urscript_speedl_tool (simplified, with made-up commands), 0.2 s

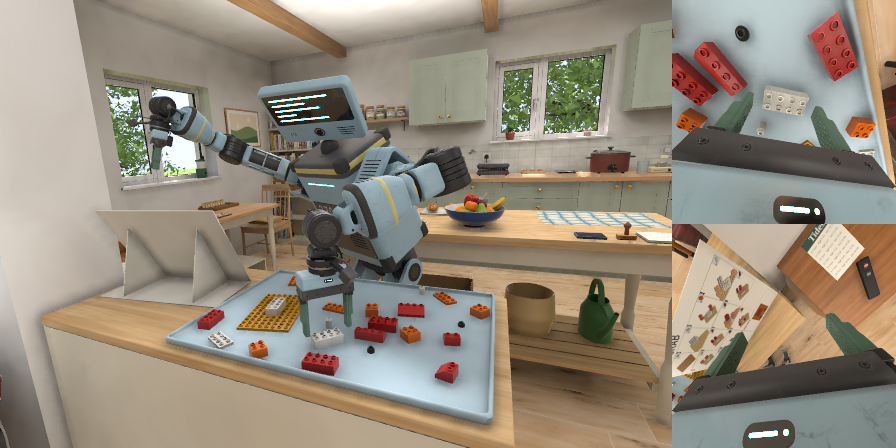R -647 19 1255, -22 97 -12, -50 -1 86, 110. L -36 358 673, 0 100 -1, -93 0 -36, 82. Base. Camera 407, -1 21 98, 100 5 0

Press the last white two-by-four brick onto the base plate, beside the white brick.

right: speedl(in_tool([0.000, 0.000, 0.000, 0.00, 0.00, 0.00]), a=5)
right: rq_move(0)
left: speedl(in_tool([-0.009, 0.005, 0.037, 0.00, 0.00, 0.00]), a=5)
left: rq_move(66)
set_base([0.000, 0.000, 0.00])
